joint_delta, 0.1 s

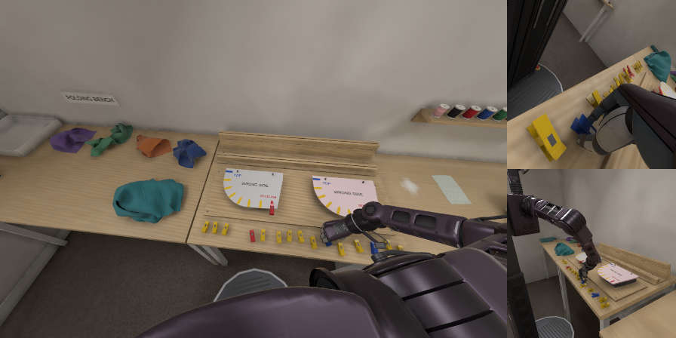R joints -10 79 -44 98 122 -39 -110, 225 -323 5, 0 0 -100, 4 100 0, 7, tips 13 25 105, 13 53 106, 6 36 62, -8 34 56, -18 33 50. Torso joints 768. Base. Head -12 53. Camera 122 -18 672, 59 -12 -80, -21 -98 0

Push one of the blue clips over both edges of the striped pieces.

R500501500501500501501493t500503500i501495499m500500500r500500499l499500499 B500500500 E501500
